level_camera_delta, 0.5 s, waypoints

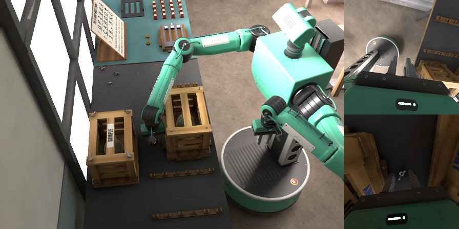R -113 1448 1014, 0 100 1, -98 0 -19, 39. L 352 1202 836, -1 100 0, -100 -1 -10, 24. Base. Camera 1472, -1 77 63, 100 2 0

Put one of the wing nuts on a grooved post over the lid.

R500509500500500500461 L500500500500500500500 B500500500
